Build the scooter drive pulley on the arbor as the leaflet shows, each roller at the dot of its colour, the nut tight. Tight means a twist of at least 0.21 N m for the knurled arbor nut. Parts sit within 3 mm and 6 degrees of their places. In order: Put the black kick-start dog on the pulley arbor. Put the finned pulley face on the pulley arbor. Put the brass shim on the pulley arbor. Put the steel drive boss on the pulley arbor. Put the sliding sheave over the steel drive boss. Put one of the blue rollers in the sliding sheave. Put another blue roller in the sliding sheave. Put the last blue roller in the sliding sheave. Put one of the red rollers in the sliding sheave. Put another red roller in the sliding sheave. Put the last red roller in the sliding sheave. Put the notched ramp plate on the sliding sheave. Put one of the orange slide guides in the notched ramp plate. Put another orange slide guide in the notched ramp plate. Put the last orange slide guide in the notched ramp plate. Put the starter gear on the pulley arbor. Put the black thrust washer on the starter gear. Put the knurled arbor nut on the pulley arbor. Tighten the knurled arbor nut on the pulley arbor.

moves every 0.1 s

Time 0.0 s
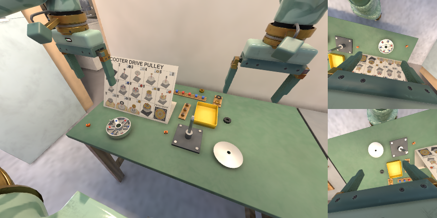C545 R563550316500600500406500534110e606499259 L453547330500600499406500533110e392513297

hold
hold
R498501501500500501500
R496502502501499503500
R494503504502499506500e503503500 L500499499
R491504506502499508500e503503499
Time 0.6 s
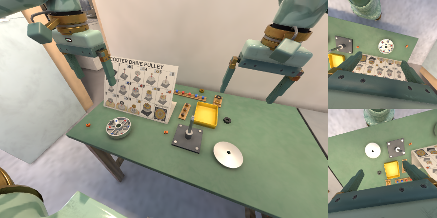C545 R561551318493600501406493533110e607501259 L453547330500600499406500533110e392513297

R488504507503499510500e505507500
R485504510504500513500e506508500
R483504512505500516500e507509500
R480503514506501518500e508511500
R478500516506502520500e509513499
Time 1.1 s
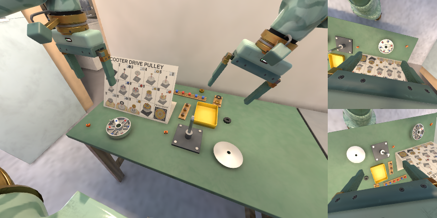C545 R551553325466594509412465532110e610505260 L453547330500600499406500533110e392513297

R477497518507504522500e509516501
R478493521507507524500e510516499
R480488524508509527500e510516499
R484484528508512528500e511518498
R489480532508515530500e511519497
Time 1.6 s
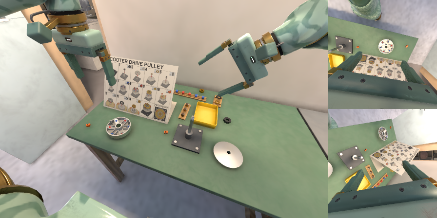C545 R541548338431566529444426537110e614513260 L453547330500600499406500533110e392513297

R496475535507518531500e511519497
R505470538507522533500e511520496
R514466541506524534500e510521496
R524464542504526535500e508521497
R533463542502528536500e506520498
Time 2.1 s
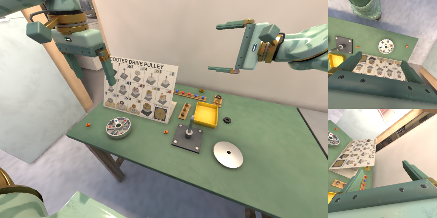C545 R548531360427515567516409538110e619523259 L453547330500600499406500533110e392513297

R540465539500529536500e504520500
R545472534497529535500
R547481530494527533500
R546491524490525531500e498517505
R543504519486523529500e497518505
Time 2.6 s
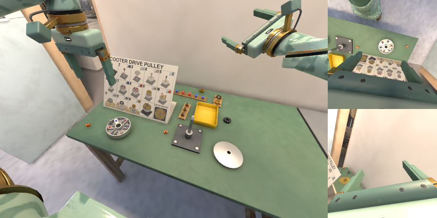C545 R571521377468493594579443523110e619532260 L453547330500600499406500533110e392513297

R539517514483521526500e497517504
R535526510480519524500e496515505
R529534505477516522500e496512505
R522538500476513518500e496508504
R516540495475511515500e495503506
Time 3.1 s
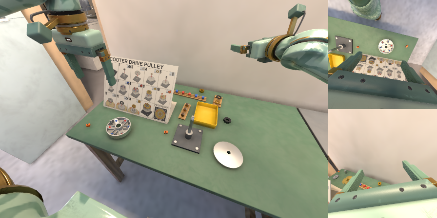C545 R587539380495526596599486509110e618539262 L453547330500600499406500533110e392513297

R511538490475509511500e495500506
R507534487475507508500e495497505
R504530485476505506500
R502525482477503504500
R502520480478502502500
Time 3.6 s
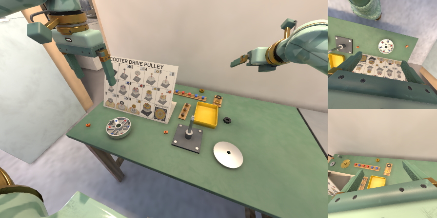C545 R590556372499565576600501501110e616537264 L453547330500600499406500533110e392513297

R502515481481501500500
R502510482483500500500
R502507483485500500500
R501504485488500499500
R501503488490500499500
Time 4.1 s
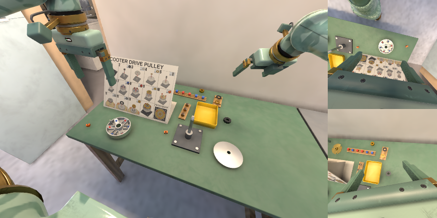C545 R591560363500583555600500500110e614532266 L453547330500600499406500533110e392513297

R501501491492500500500
R500500493495500500500
R500500496
hold
hold
hold
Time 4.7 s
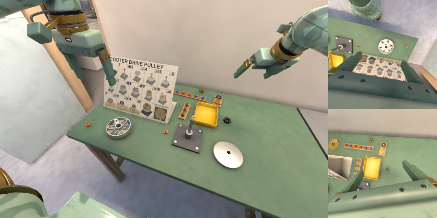C545 R592561361500586550600500500110e613531266 L453547330500600499406500533110e392513297

R500507499500500500460e502500498 L494507501
R500518499500500500460 L487515503
R500532500500500500460 L477528506
R499544500500499500484 L467539508
R499553499 L461546509
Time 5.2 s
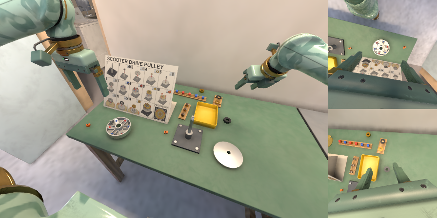C545 R592577361500587550600500501058e614537265 L441562333500600499406501533110e385523293

R500557499500500500500 L460547510501500500500
R501559499 L463547509
R500559499 L467545508501500501500
R500555499e496525499 L479534505
R500550499e494522500 L490523502
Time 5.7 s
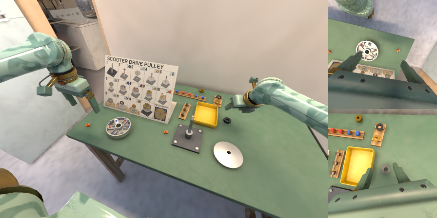C545 R592608360500587550600499501058e613553264 L425584336500600499406500534110e378536283

R500537499e494517500 L497511501
R499522499 L499503500
R500509500
R500503500
hold
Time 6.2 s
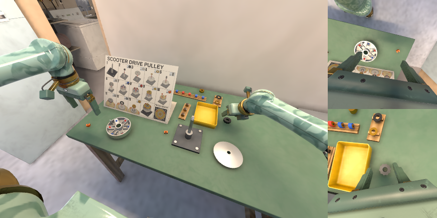C545 R592618360500587550600500501058e611558264 L424587337500600500406500534110e377536282

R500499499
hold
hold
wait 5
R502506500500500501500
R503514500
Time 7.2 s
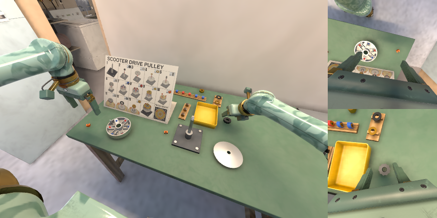C545 R593619360499587550600500501058e611559264 L424586337500600500406500534110e377536282

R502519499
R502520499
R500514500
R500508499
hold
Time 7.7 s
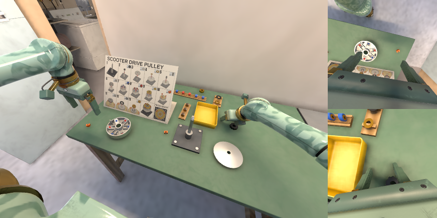C545 R593627360499587550600500501058e609563264 L424586337500600500406500534110e377536282

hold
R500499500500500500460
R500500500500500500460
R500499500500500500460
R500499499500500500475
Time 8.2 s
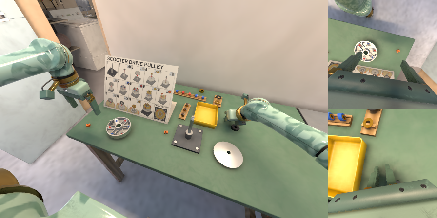C545 R593627360499587550600500501003e609563264 L424586337500600500406500534110e377536282

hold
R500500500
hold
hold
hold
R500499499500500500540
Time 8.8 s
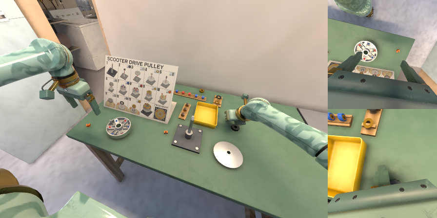C545 R593627360499587550600500501000e609563264 L424586337500600500406500534110e377536282

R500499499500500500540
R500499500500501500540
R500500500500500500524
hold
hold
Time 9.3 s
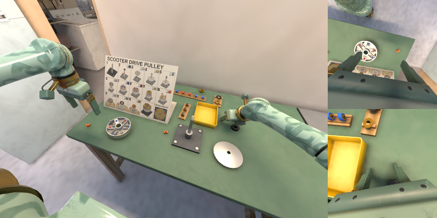C545 R593627360499587550600500501058e609563264 L424586337500600500406500534110e377536282

R500496499
R500491499
R500486500
R500484500
R500484499
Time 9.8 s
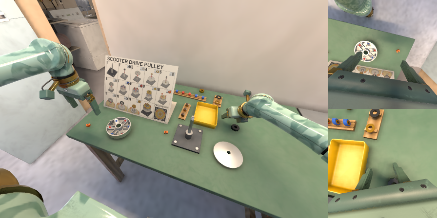C545 R593621360499587550600500501058e610561264 L424586337500600500406500534110e377536282

R500486500
R500490500
R500495499
hold
R500499500
hold
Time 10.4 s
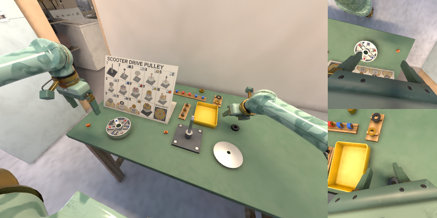C545 R593618360499587550600501501058e611559264 L424586337500600500406500534110e377536282

hold
hold
R501492496
R504486491
R510489478
R515498468
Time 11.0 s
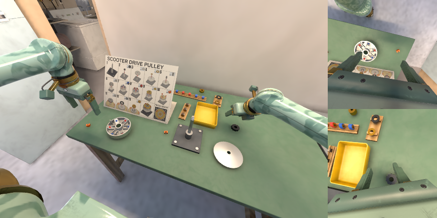C545 R595614356499587550600500501058e617557259 L424587337500600500406500534110e377536282

R512507473500500500500
R506513485
R502511494
R501504498
hold
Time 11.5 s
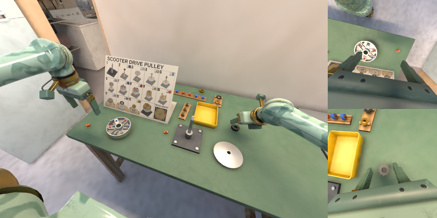C545 R599618348499587550600500501058e622559253 L424587337500600500406500534110e377536282

hold
hold
hold
R499507500
R499514500
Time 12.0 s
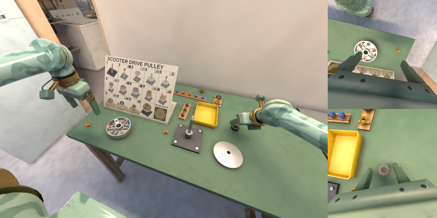C545 R598620348499587549600501501058e621560253 L424586337500600500406500534110e377536282

R500518499500501499500
R500518499
R499514499
R500507500
R501502500
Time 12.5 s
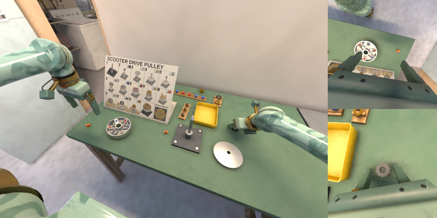C545 R599627348500587550600500500058e619563253 L424586337500600500406500534110e377536282

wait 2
R500499500500500500460
R500499500500500500460
R500499500500500500460
R500500499500500500490
R500500499500500500490
R500500499500500500490
hold
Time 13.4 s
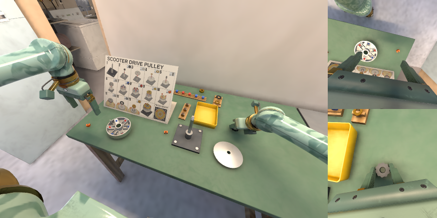C545 R599628348500587550600500500039e619563253 L424586337500600500406500534110e377536282

hold
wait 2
R499491500e503493500
R498480499e506488500
R491464498e507482499
R481454495
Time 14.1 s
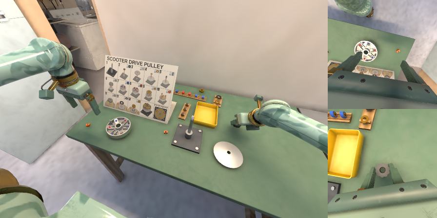C545 R596616347500587550600500500039e621559253 L424586337500600500406500534110e377537282

R467453492
R455460490
R446467489
R443472487500499501500
R441473486
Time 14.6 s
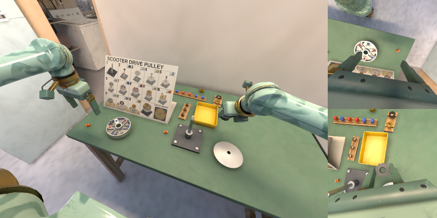C545 R570598341500587550600500501039e619549259 L424586337500600500406500534110e377536282

R441473486
R441473487
R443474487
R447477487
R455482489
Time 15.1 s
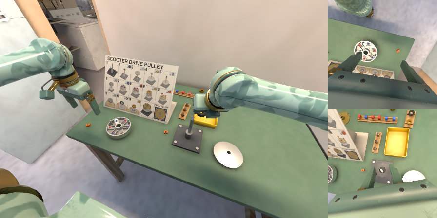C545 R540584334500587550600500501039e606539272 L424586337500600500406500534110e377536282

R470493493
R485502496
R495504498
hold
hold
hold
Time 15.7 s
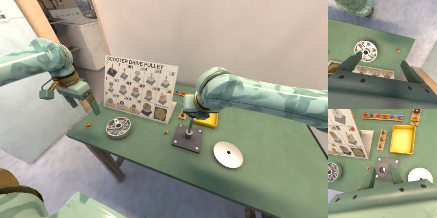C545 R534584333500587550600500501039e600538276 L424586337500600500406500534110e377536282

R501502500
R502505501
R502505501
R502503500
R501502499
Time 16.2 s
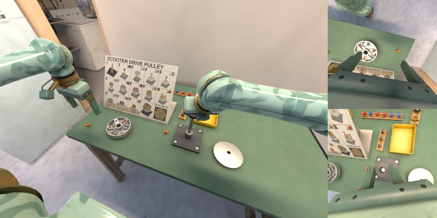C545 R535587333500587550600500501039e600539275 L424586337500600500406500534110e377536282

R500502499
R500504500
R500506500
R500508499
R500510499
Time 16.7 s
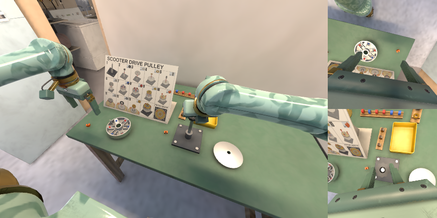C545 R535590333500587550600500501039e600541275 L424586337500600500406500534110e377536282

R500513500
R500516499
R500523499
R500529500
R500532500
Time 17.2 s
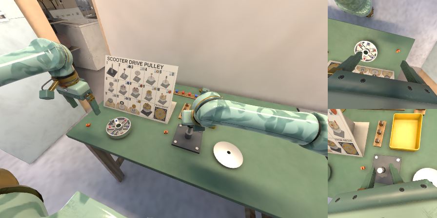C545 R535603333500587550600500501039e600549275 L424586337500600500406500534110e377536282

R500531500
R499526500
R500520500
R500513500
R499507500
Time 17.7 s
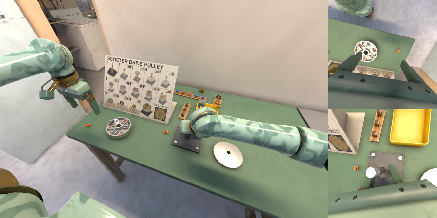C545 R535615333500587550600499501039e599557274 L424586337500600500406500534110e377536282

hold
hold
hold
R500500500500500501519 L508501496500502500500
R500499500 L518503492501504499500
R500491499 L533506486502507499500
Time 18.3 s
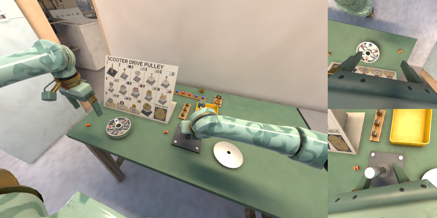C545 R535615333499587550600500501058e599557273 L428587335500600501407500536110e378536283

R500479499 L547508479502510499500
R501460499 L556510475502513499500
R501447499 L558510475502513498500e521485531
R501445498499501500500 L560510475502513497500e528483536
R504452495497504500540 L560511476502514497500e537485540
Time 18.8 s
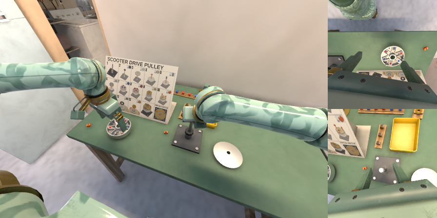C545 R535594333500587550600500500058e601544275 L457593323503600504417500556110e388530298

R512471486494511501540 L561511478502514497500e546486542
R521491476490518503540 L563510479501514497500e554491541
R532511465485527506500 L564510480501514497500e559496538
R540525457481536508500 L565511482502514497500
R546531460480539510500 L565511485502514497500
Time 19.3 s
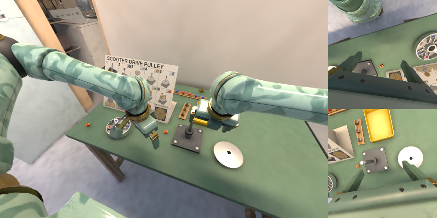C545 R548591318508595529591504460110e608534270 L491599313507600506434500576110e418524319

R549532469481540512500 L565510487502514496500
R551531482483540514500 L565510490501514496500
R554531492485540516500 L566510492501514497500
R552530501488536517500 L566510496502513497500
R547530505490532516500 L566510498502513496500
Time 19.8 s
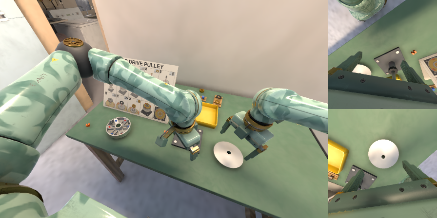C545 R576607310489599499538503408110e624542254 L526605308513599506456500590110e453530326

R530526504494521510500 L566510499501514496500
R514519502498510504500 L564510499501514496500
R504510501 L561511499501512496500
R501503500500501500500 L554513499502510497500
L536515500502507498500
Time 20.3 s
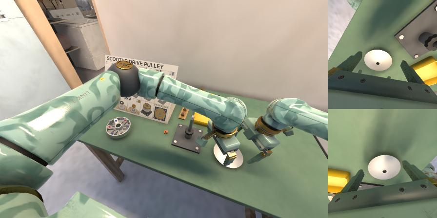C545 R584616312479598496518500402110e626548250 L560612308519598503479501598110e480541319

L517515501501504498500
R498499500 L505509501
hold
L500500501
hold
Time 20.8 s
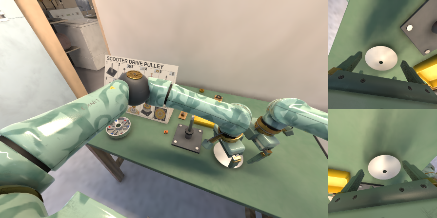C545 R584616312479598496518500402110e626548250 L564616308520598503482500598110e483545317

hold
hold
hold
hold
R500508499 L499508500
R501517499e498506501 L498517500
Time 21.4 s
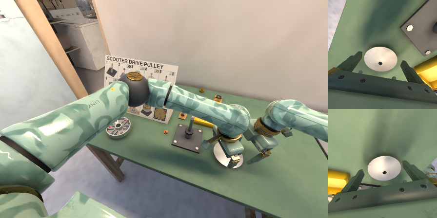C545 R584619311479598496518500402110e626549250 L564619308520598504482500598110e483546317

R501521499 L499522499
R500520500 L499520500
R500516499 L499515500
R500509500 L499510500
R500504500 L500505499
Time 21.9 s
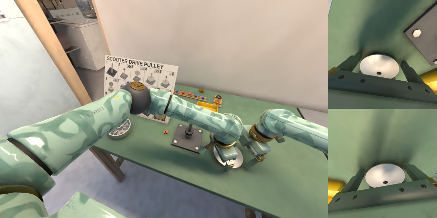C545 R585628312479598496518500402110e625553251 L563627308520598503482500598110e484552316

hold
hold
R500499499500500500481 L499499499500500500480
hold
hold
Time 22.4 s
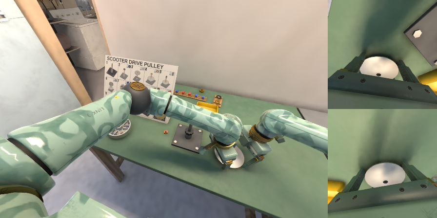C545 R585628311479598496518500402105e625554251 L563627308520598503482500598090e483553316

hold
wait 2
L500499500500500500494
hold
R498499499500500500500 L501499500
hold
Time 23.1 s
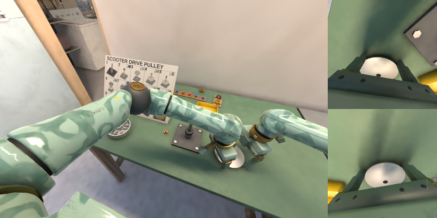C545 R585628311480598496518500402105e625553250 L563628308520598503482500598086e484553316

hold
hold
R498490499 L501490500
R498479500 L501478500
R497466500 L500465500
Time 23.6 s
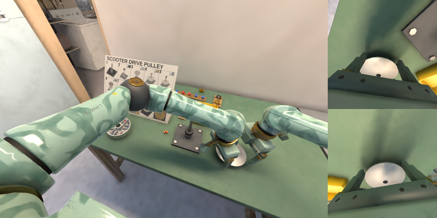C545 R585622312480598496518500402105e625551250 L563622308520598503482500598086e483550317

R495456500 L498455501
R491451503 L494451503
R486452505 L489452506500500499500
R479454509 L483454510
R474459512e487475518 L477459513
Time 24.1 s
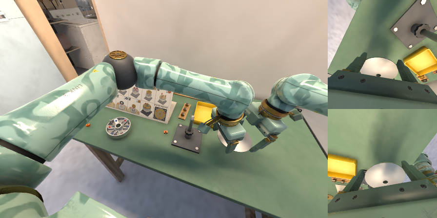C545 R579597315480598497517500401105e625539253 L557597312520598504482500598085e476534321

R467466515 L471465517
R462472518 L466471520
R458479520 L462479522
R455485522500499501500 L460486524
R454492522 L458492524
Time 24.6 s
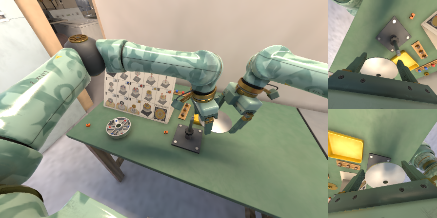C545 R559586326481598496517499401105e612531267 L537586323520598503482500598085e456527325

R455496521 L459495524
R463498516 L468498519
R474499510 L479499513
R486499504 L490499507
R493499500
